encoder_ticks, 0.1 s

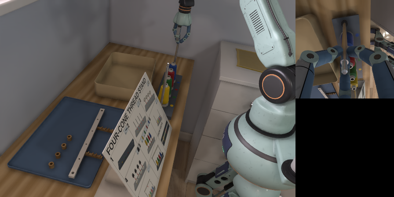R joints 50 39 75 5 63 167, 382 -458 244, 0 0 -100, -78 63 0, 8, tips 0 -12 147, 9 7 146, -10 6 146. Torso joints 305. Base. Camera 291 730 751, 14 -78 -61, -96 -26 10
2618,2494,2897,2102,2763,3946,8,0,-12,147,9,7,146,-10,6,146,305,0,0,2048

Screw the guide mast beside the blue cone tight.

2617,2494,2897,2102,2763,3827,12,0,-15,147,12,8,146,-13,8,146,305,0,0,2048
